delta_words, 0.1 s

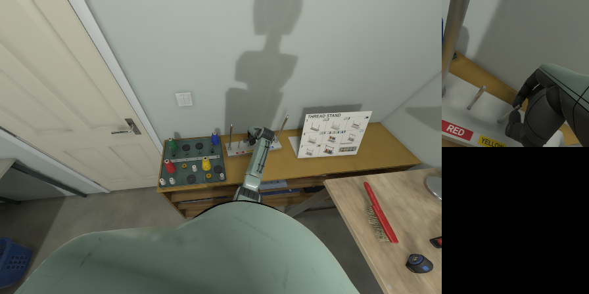R 198 783 630, 0 100 9, -7 -9 99, 1, tips 22 40 129, 25 66 131, 8 54 76, -13 51 67. Base. Head 24 54. Camera 865, 0 81 59, 100 0 0

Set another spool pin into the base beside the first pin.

R left 1 up 24 near 2 open 12t500491500i498512499m500498506r500499505 B500500500
